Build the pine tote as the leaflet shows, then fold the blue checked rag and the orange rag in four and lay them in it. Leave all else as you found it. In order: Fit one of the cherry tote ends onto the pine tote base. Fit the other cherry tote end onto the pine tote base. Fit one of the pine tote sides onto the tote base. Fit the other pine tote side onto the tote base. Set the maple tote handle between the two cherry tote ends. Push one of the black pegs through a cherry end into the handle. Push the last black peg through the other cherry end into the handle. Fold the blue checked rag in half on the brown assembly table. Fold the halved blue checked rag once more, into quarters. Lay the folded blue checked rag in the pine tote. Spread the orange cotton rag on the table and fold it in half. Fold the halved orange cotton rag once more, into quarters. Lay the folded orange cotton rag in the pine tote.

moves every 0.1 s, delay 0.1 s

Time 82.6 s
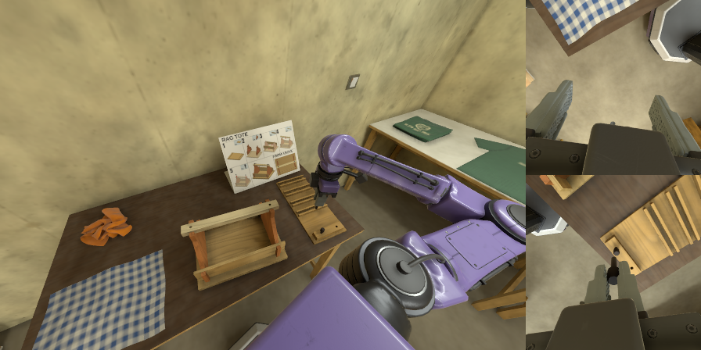C544 R540627341501600500507499600015e611583299 L377616222500600500598500480094e396584144 E462544

R426489485
R426489485
R426488485
R426488486
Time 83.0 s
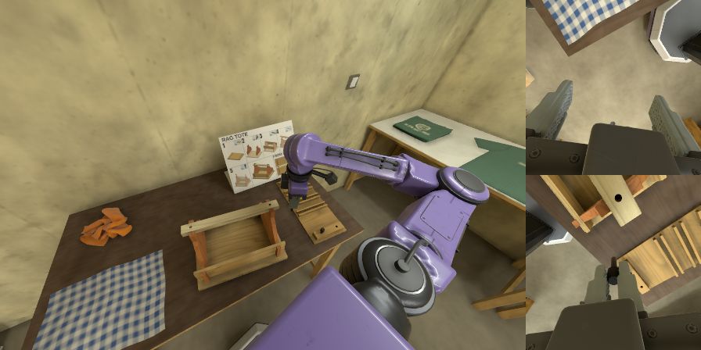C544 R520624337501600500507500600015e603581315 L377616222500600500598500480094e396584144 E462544

R426488486
R425489486
R425489485e426491541
R425488485e424492534
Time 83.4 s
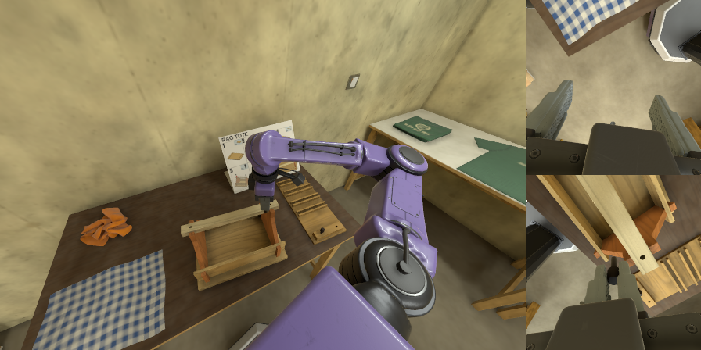C544 R497620332501600500507500600015e583579333 L377616222500600500598500480094e396584144 E462544

R426488485
R426488485
R426489485
R426489486500500501500e424489504
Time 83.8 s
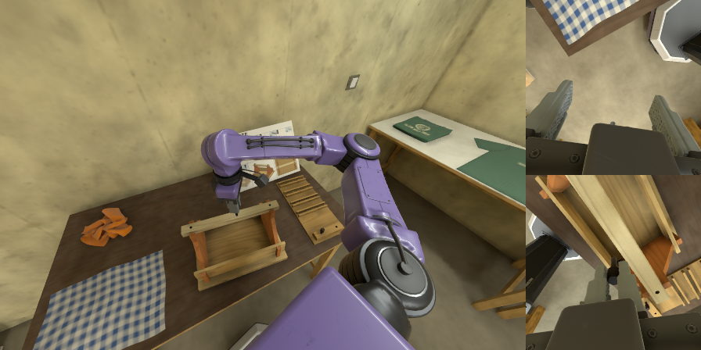C544 R472617327501600500506500600015e552575343 L377616222500600500598500480094e396584144 E462544

R426489486e426491498
R428491486e427493492
R436500488e438499490
R448511490e451506490
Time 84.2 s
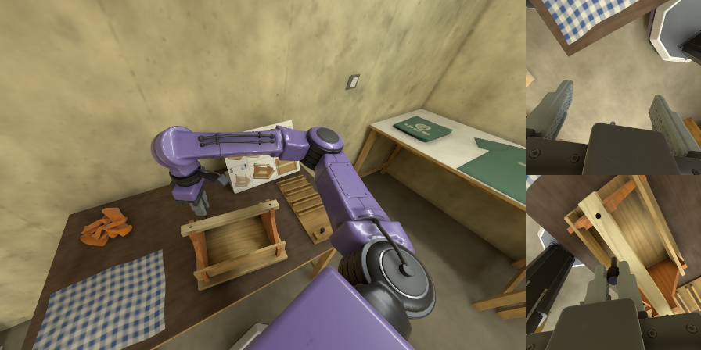C544 R449613323501600500506500600015e530572342 L377616222500600500598500480094e396584144 E462544

R466520494e470514494
R482522497
R493517500
hold
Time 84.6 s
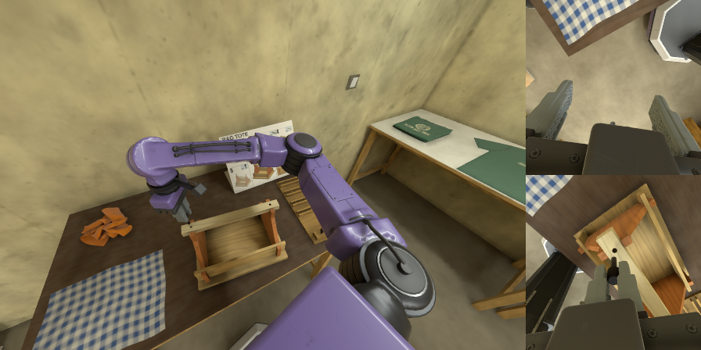C544 R441620321500600500507500600015e522576340 L377616222500600500598500480094e396584144 E462544

hold
hold
hold
R500505501499500500500
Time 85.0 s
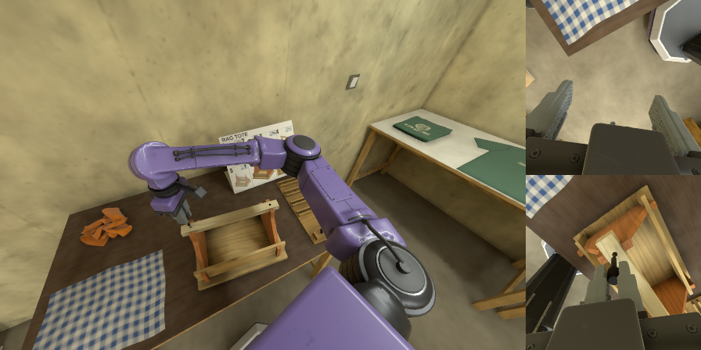C544 R441621321500600500507500600015e522576340 L377616222500600500598500480094e396584144 E462544

R501510502
R501514502
R501515501
R500518501
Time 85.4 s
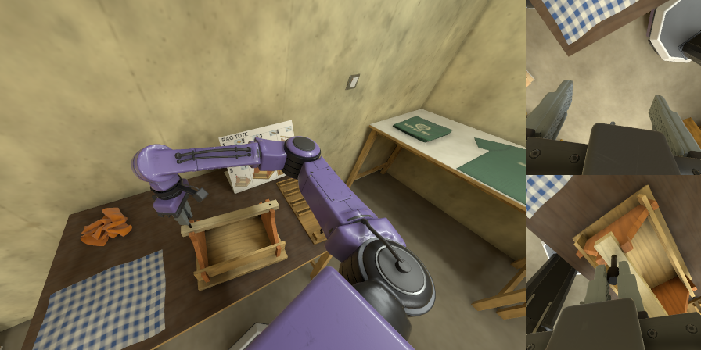C544 R441623321500600499507501600015e522578341 L377616222500600500598500480094e396584144 E462544

R500521500
R500523500e501515502
R500522500e500517500
R500519500
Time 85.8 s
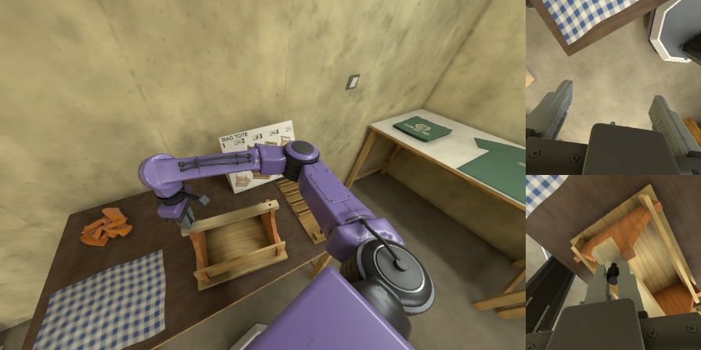C544 R441631321500600499506501600015e522582341 L377616222500600500598500480094e396584144 E462544

R500515500
hold
R501507500
hold
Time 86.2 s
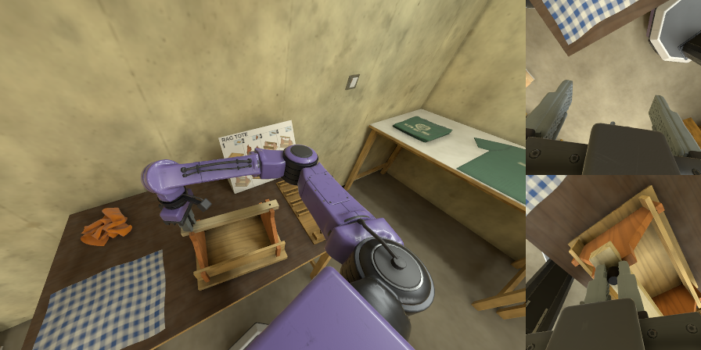C544 R440633322499600500507501600015e522584341 L377616222500600500598500480094e396584144 E462544

hold
R501505500499500500531
R501504500
R500501500
R500498502
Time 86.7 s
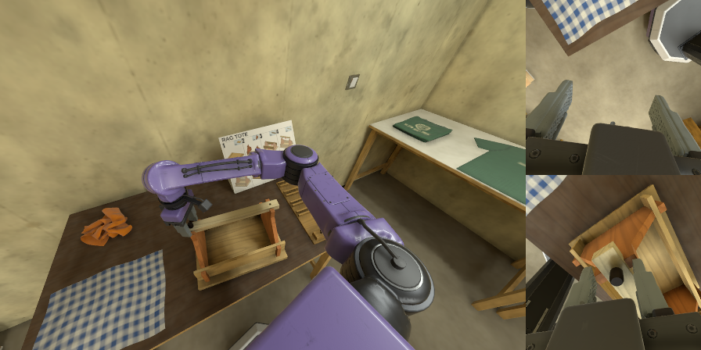C544 R441633321500600499507501600045e522584341 L377616222500600500598500480094e396584145 E462544

hold
R500496501
R500490499
R501482499
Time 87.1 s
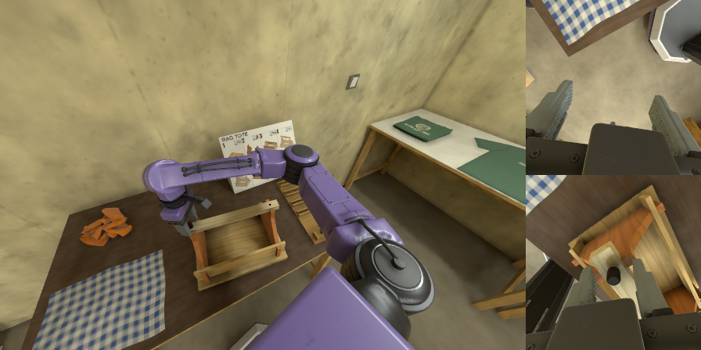C544 R441632321500600499507501600046e523583341 L377616222500600500598500480094e396584144 E462544

R506471500e504485501
R514465502
R533473506
R551486509e548492509
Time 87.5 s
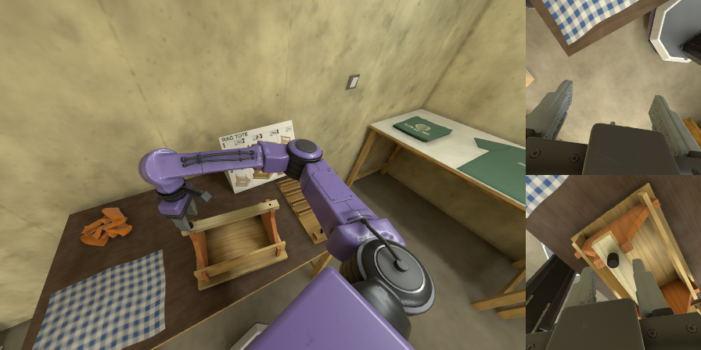C544 R444623322499600499506501600046e526578342 L377616222500600500598500480094e396584144 E462544

R566498511500500499500e564500509
R573504512e570505505
R575506512e576507500
R575507512e576506493
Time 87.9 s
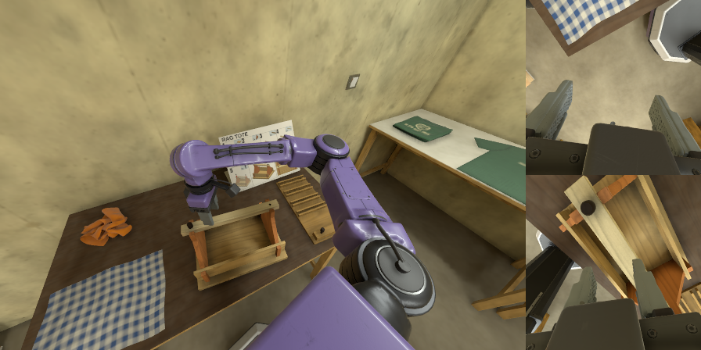C544 R465623326499600499507501600046e547579344 L377615222500600500598500480094e396584144 E462544

R575507511500500499500e578508487
R575507511
R576507511
R576508511
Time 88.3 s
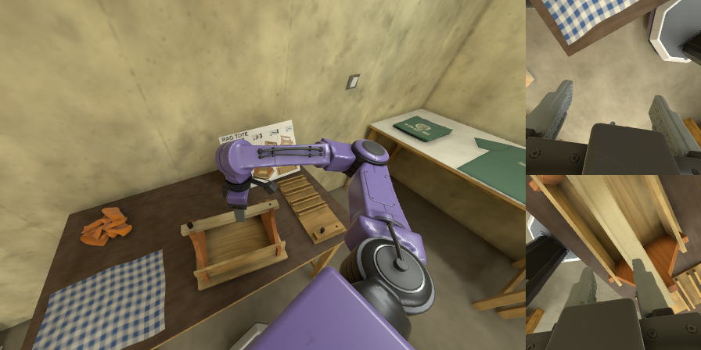C544 R488625330499600499507501600046e571581339 L377616222500600500598500480094e396584144 E462544

R576508511
R575507511
R575507512
R575507512
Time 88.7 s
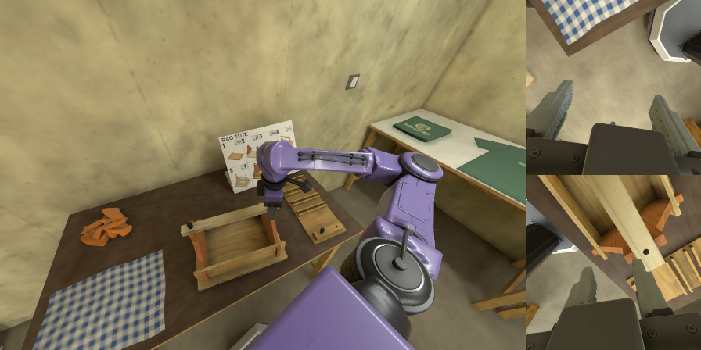C544 R511627333499600499507501600046e595581324 L377616222500600500598500480094e396584144 E462544

R575507512501500499500
R575507511
R575507511
R574509511e529504430
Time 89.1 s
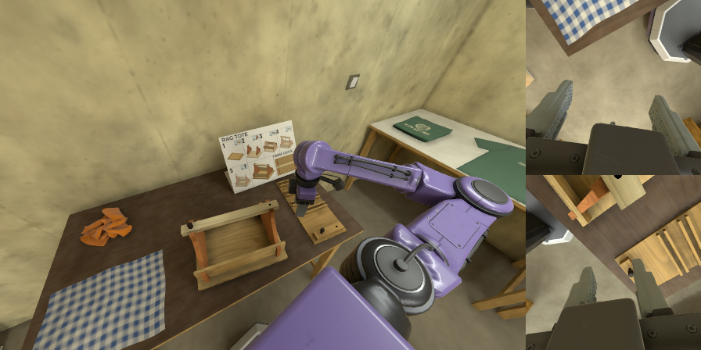C544 R531629337499600500507500600046e607582307 L377616222500600500598500480094e396584144 E462544

R571515511
R565524510
R552537508
R538549506
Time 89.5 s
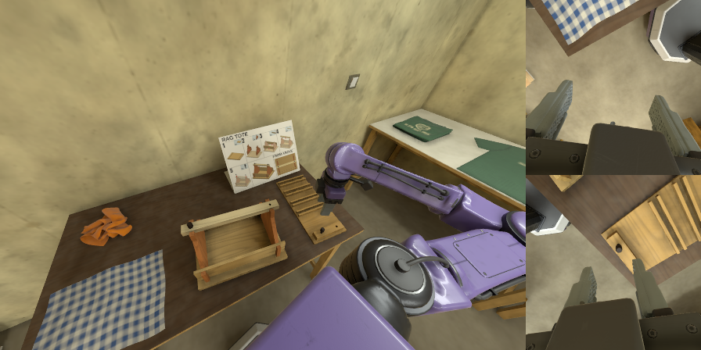C544 R555635341499600500507500600046e616584283 L377616222500600500598500480094e396584144 E462544

R522557504
R511561502
R504560500
R501557500
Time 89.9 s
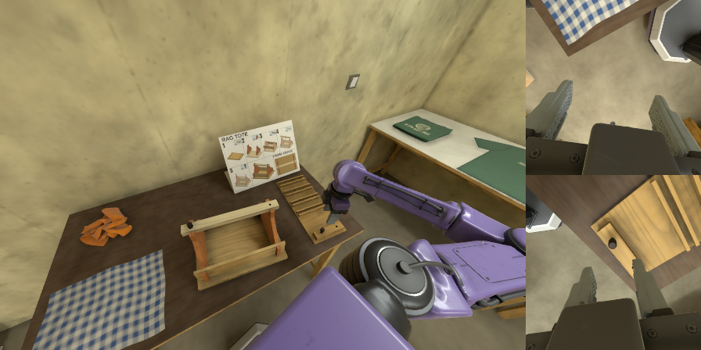C544 R560651342499600499507501600046e616587280 L377616222500600500598500480094e396584144 E462544

R500546499
R500535500
R500521500
hold
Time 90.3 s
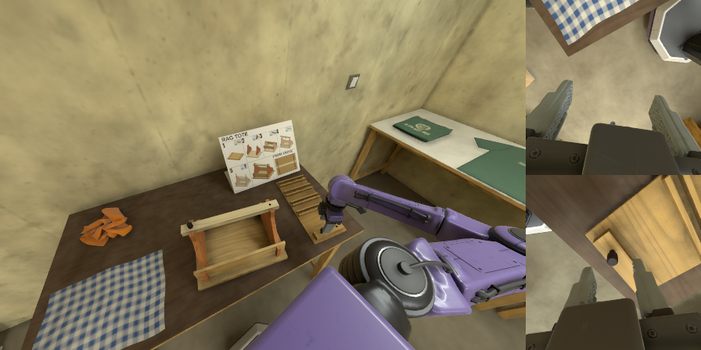C544 R560666342500600500507500600046e616589283 L377616222500600500598500480094e396584144 E462544

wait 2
R500500499
hold
R499504499e499505500
R499511498
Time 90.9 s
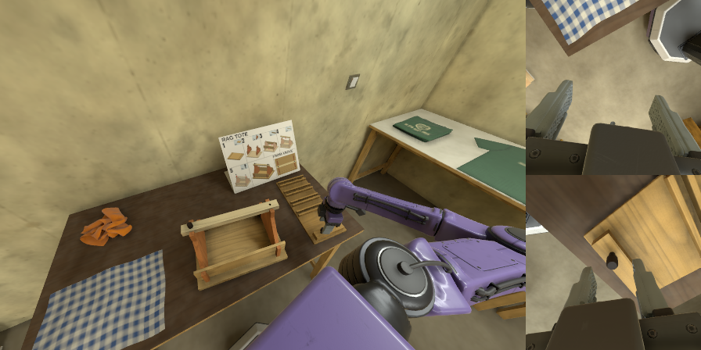C544 R560667342500600500507500600046e616590283 L377616222500600500598500480094e396584144 E462544

R498518498
R499522498
R499519499
R500512500
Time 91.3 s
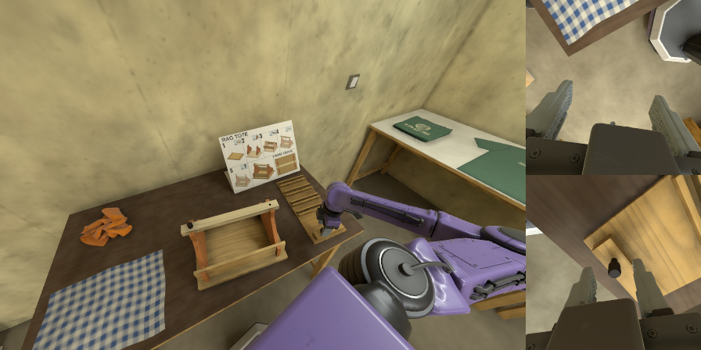C544 R560673341500600500507500600046e615591284 L377616222500600500598500480094e396584144 E462544

hold
hold
R500500500500500500460
R500500500500500500460
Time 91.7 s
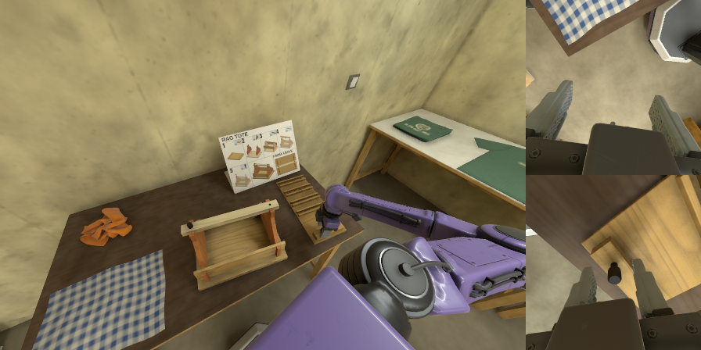C544 R560674341500600500507500600044e615591285 L377616222500600500598500480094e396584144 E462544

R500500500500500500460
R500500500500500500485
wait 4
R500493500
R500484500
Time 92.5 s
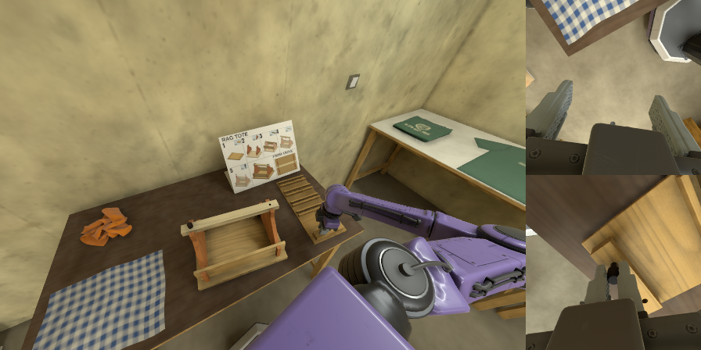C544 R560674341500600500507500600015e615591284 L377616222500600500598500480094e396584144 E462544

R498470500
R495459500
R485451500
R473448501
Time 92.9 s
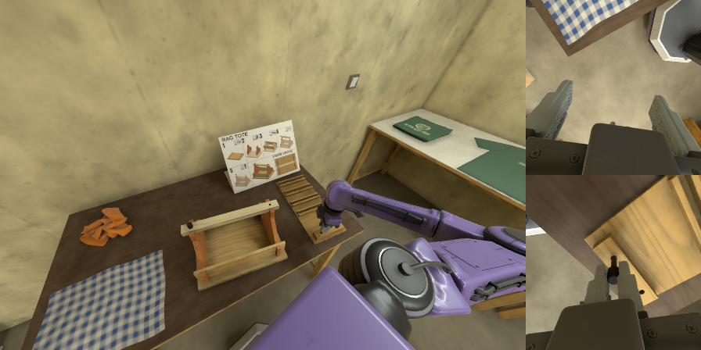C544 R559667341500600500507500600015e616590282 L377616222500600500598500480094e396584144 E462544

R461448502
R452450503
R448452503
R446453502
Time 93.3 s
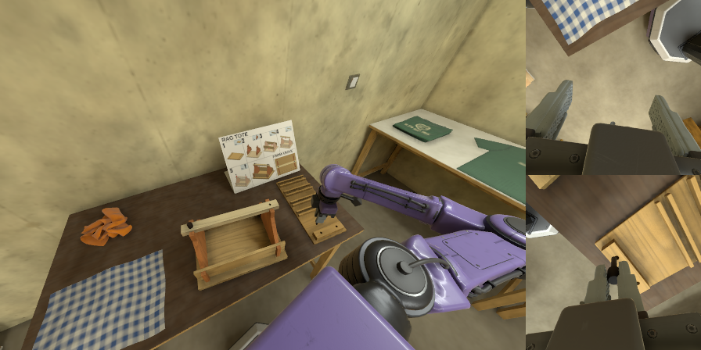C544 R548649342500600500507500600015e614586293 L377616222500600500598500480094e396584144 E462544

R446453502
R445452502
R445452502
R445452502
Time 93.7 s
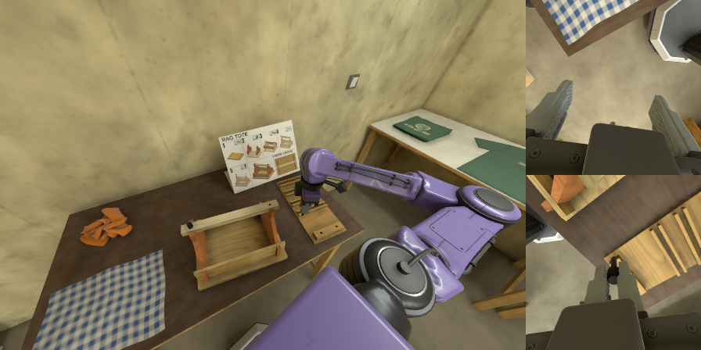C544 R531634342500600500507500600015e606583310 L377616222500600500598500480094e396584144 E462544

R446453502
R446455502
R450468502
R457483502
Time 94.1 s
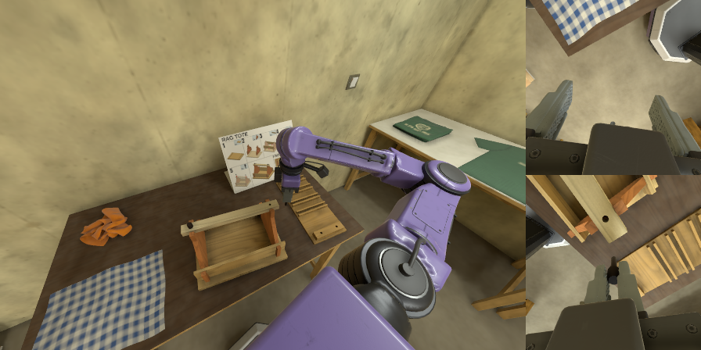C544 R514620343500600500507500600015e592580326 L377616222500600500598500480094e396584144 E462544

R470500501
R484510501
R494511500
hold
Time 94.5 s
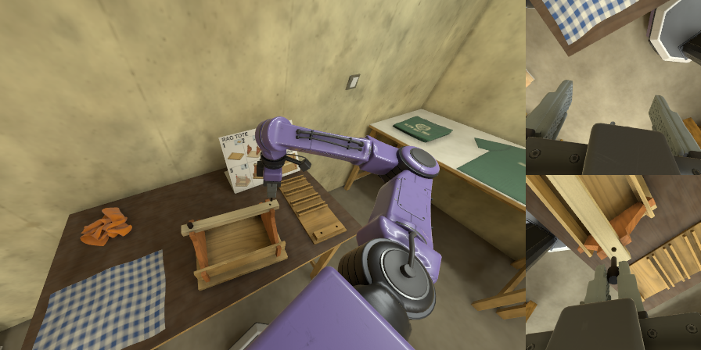C544 R505618343500600500507500600015e587578331 L377616222500600500598500480094e396584144 E462544

hold
hold
hold
R500505501499500499500
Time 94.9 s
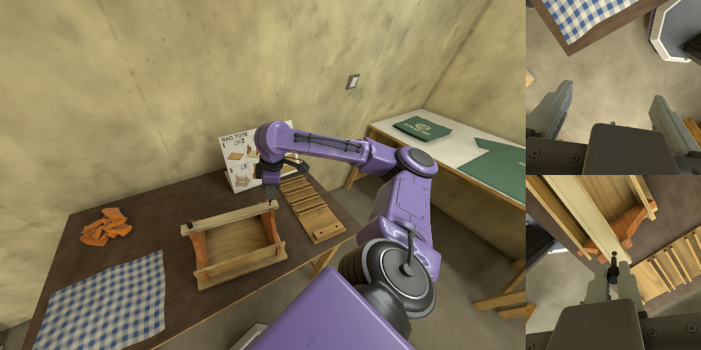C544 R504620343500600500507500600015e586579331 L377616222500600500598500480094e396584144 E462544

R500510502498500499500
R500513502
R500514501
R500517500
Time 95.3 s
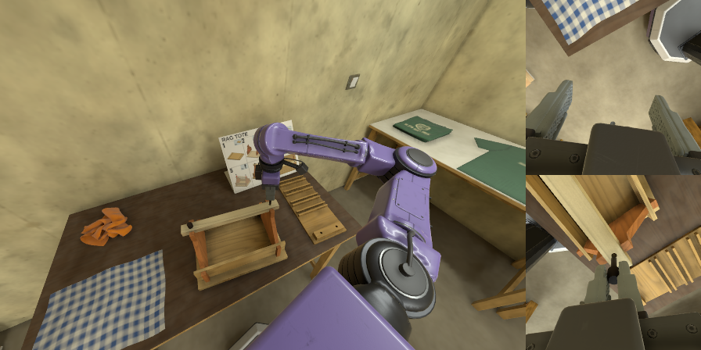C544 R504623344501600498507502600015e586579331 L377616222500600500598500480094e396584144 E462544

R500521500
R500523500
R500523500
R500520500
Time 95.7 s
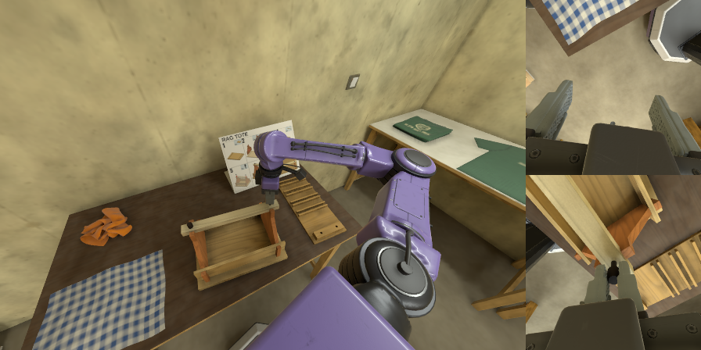C544 R504629344501600498507502600015e586581331 L377616222500600500598500480094e396584144 E462544

R500515500
R500509500
R501507500
hold
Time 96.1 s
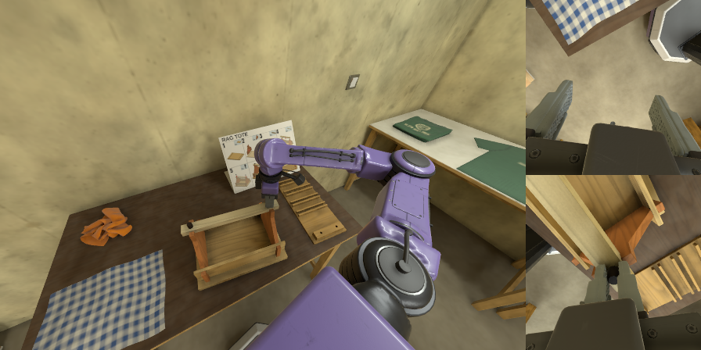C544 R504633344500600499507501600015e586581331 L377616223500600500598500480094e396584145 E462544

hold
hold
R501505500499500500531 L498494504
R501503500 L495490508500499500500
R500501500 L487491518500497500500
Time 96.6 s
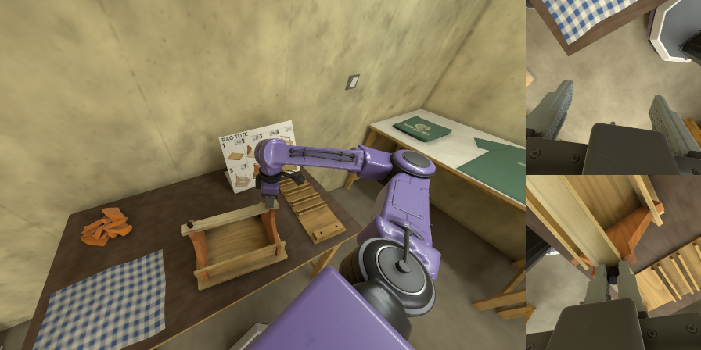C544 R504633344501600499507501600034e587581331 L377615223500600500598500480094e395584145 E462544

R500497501 L480497527500495500500
L474503533500494500500
R500496501 L473507534500494500500
R500491500 L479510526
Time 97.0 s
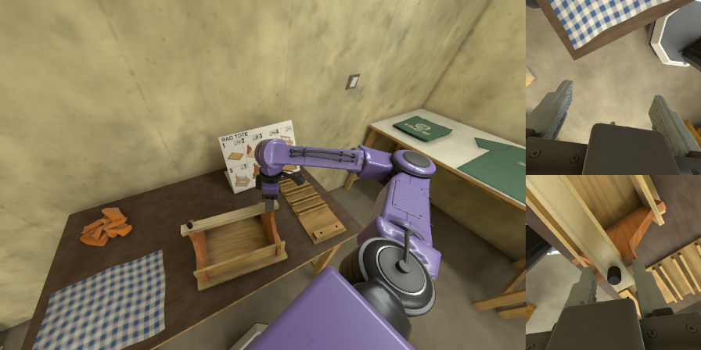C544 R504633344500600498507502600046e587581330 L371614230500600500599500484094e388581153 E462544

R500484500 L487513517
R498475501500498500500 L494511508
R495469502500495500500
R488476505500489500500
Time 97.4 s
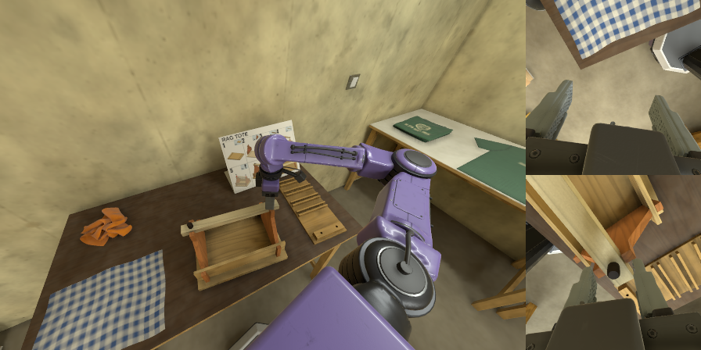C544 R504628344500600498506502600046e586580331 L366617236500600499599500487094e386581156 E462544

R481487508500483500500
R476498512500479500500
R473503513500477500500e473503516
R473505513501476501500
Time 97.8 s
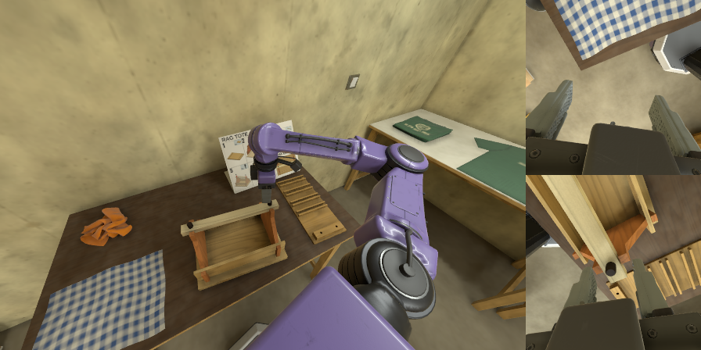C544 R500623346501600498492502600046e581578334 L366618236500600500599500487094e386581156 E462544

R473505512501476501500
R474505512501476501500
R473505512501477501500
R473505513501477501500
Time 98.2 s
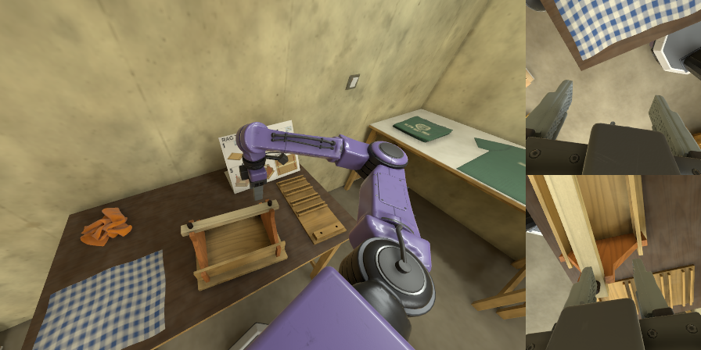C544 R490625351501600499463501593046e571580339 L366618236500600500599500487094e386581156 E462544

R474506513501477501500
R476506512501479501500
R480507510501481500500
R485509507501486500500
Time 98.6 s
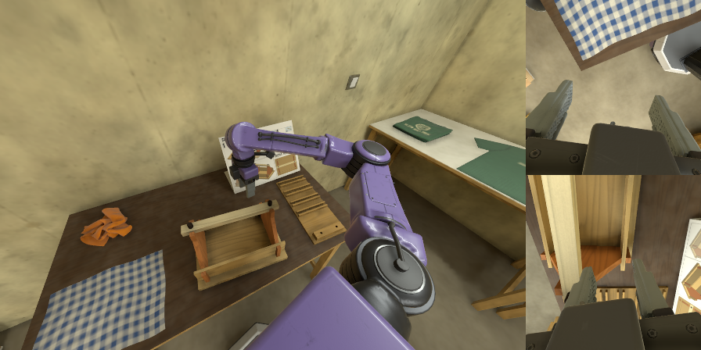C544 R482627354500600499442501581046e564581342 L366618236500600500599500487094e386581156 E462544

R490511505501491500500
R495510502
hold
hold
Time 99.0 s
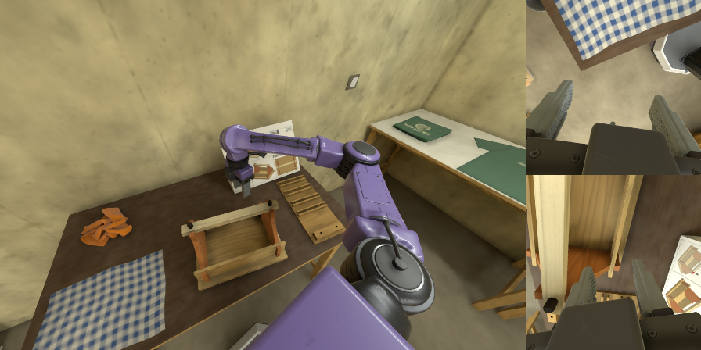C544 R479630356501600500434500575046e561582342 L366618236500600500599500487094e386581156 E462544

hold
R500500500
hold
B500500505
B500500515
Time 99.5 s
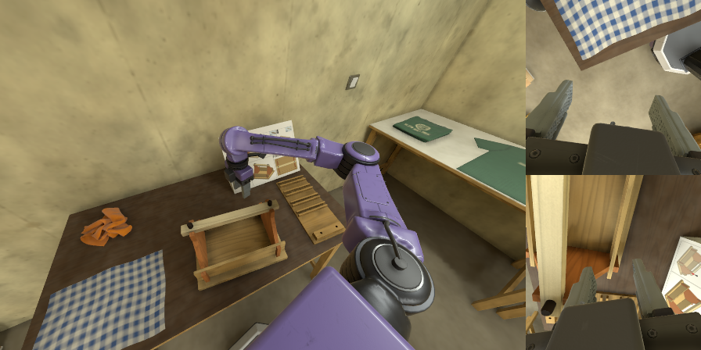C544 R479630356500600500434500575046e561582342 L366618236500600500599500487094e386581156 E462544

B500500524
R499500499 B500500524
hold
R500500500
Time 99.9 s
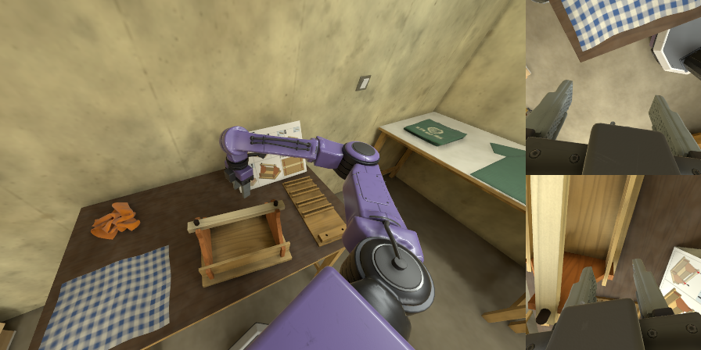C544 R479630356500600500434500575046e561582343 L366618236500600500599500487094e386581156 E462544

hold
hold
hold
hold
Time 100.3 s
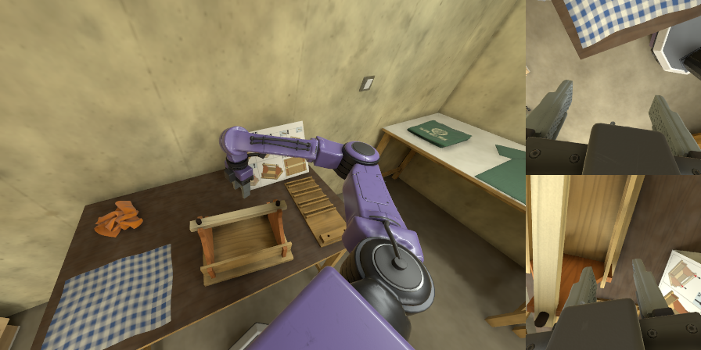C544 R478630356500600500434500575046e561582342 L366618236500600500599500487094e386581156 E462544

hold
B503500506
B509500518
B518501535
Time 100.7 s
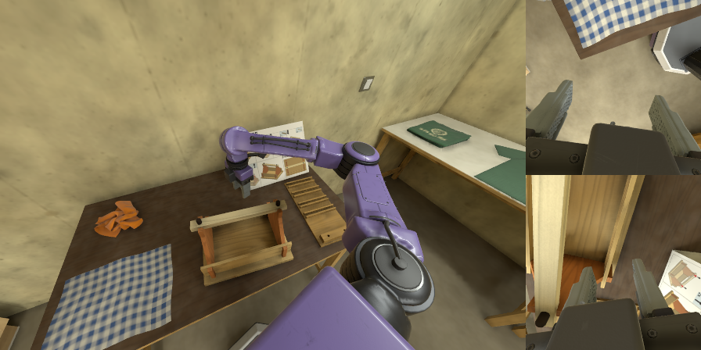C544 R479630356500600501434500575046e561582343 L366618236500600500599500487094e386581157 E462544

R497501501 L498501500 B526501550
R495501501 L496502500 B533502563
B537502570
R497500500 L499501499 B539503576
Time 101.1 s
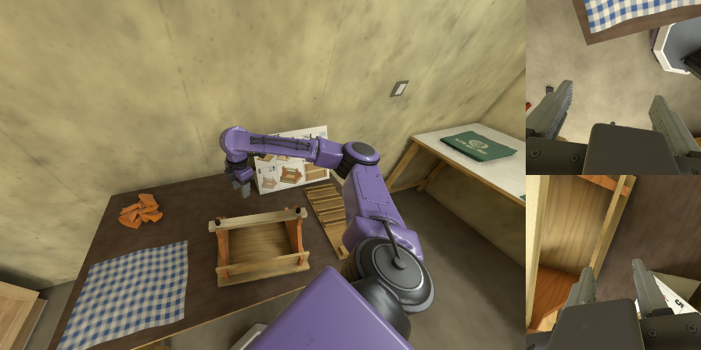C544 R478630356500600500434500575046e556582345 L366618235500600500599500487094e387581154 E462544

L500500498 B539503574
B537502570
B532502560
B525501549
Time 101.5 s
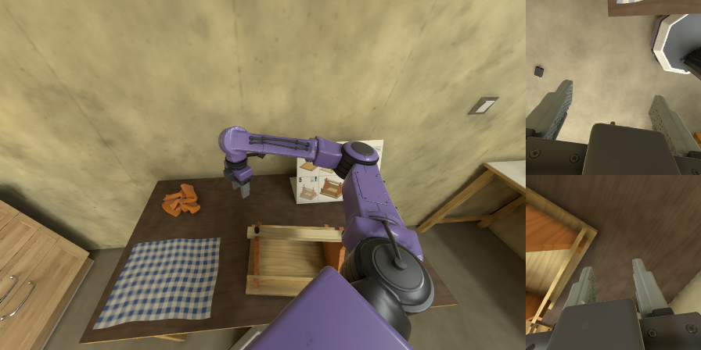C544 R478630356501600500434500575046e557582345 L366618235500600500599500487094e387581154 E462544

R503499499 L502499500 B517501535
B509500516
L503498500
R504499499
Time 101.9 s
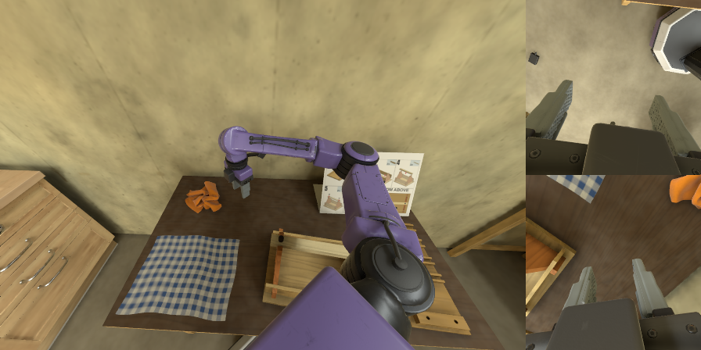C544 R479630356501600500434500575046e562582342 L367618235500600500599500487094e387581156 E462544

L501499501
hold
hold
hold
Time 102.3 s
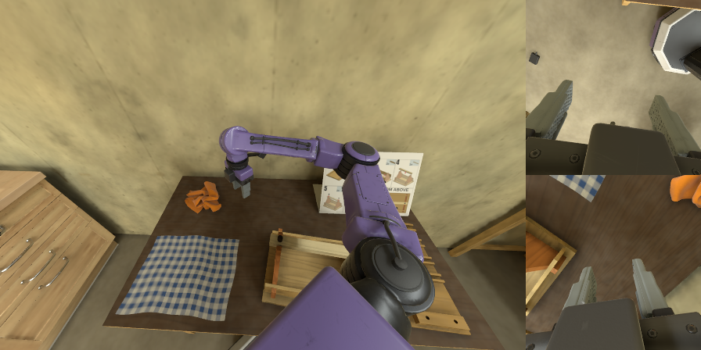C544 R479630356500600500434500575046e561582342 L366618236500600500599500487094e386581156 E462544

hold
R501500500
hold
hold
